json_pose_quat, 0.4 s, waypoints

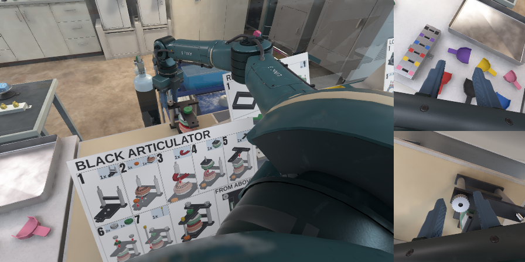R 572 -461 989, 4 1 -100, 2 -100 -1, 43. L 541 388 1139, 68 -18 -71, -26 -97 0, 43. Base. Head -49 43. Camera 84 -62 1417, 48 -55 -69, -75 -66 0
{"right": {"position": [0.572, -0.461, 0.989], "rotation": [0.004, -1.000, -0.009, -0.022], "gripper": 0.043}, "left": {"position": [0.541, 0.388, 1.139], "rotation": [0.051, 0.917, -0.120, 0.376], "gripper": 0.043}, "base": [0.000, 0.000, 0.000], "head": [-0.852, 0.756]}

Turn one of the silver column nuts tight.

{"right": {"position": [0.571, -0.460, 0.988], "rotation": [0.004, -0.939, -0.345, 0.000]}, "head": [-0.850, 0.756]}
